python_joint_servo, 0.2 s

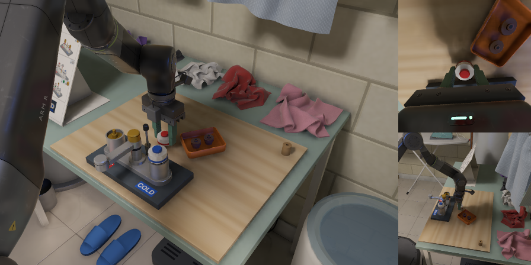R joints -32 60 70 0 50 28, 597 259 46, 0 0 -100, 6 -100 0, 43. Torso joints 484. Base. Camera 119 -284 619, 59 52 -61, 66 -75 1
arm.servo_j([-0.557, 1.053, 1.218, 0.001, 0.873, 0.494])
arm.gripper.move(0.043)
torso.move(0.484)
base.move(0.000, 0.000, 0.000)

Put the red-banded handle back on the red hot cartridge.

arm.servo_j([-0.564, 0.970, 1.226, 0.001, 0.948, 0.502])
arm.gripper.move(0.028)
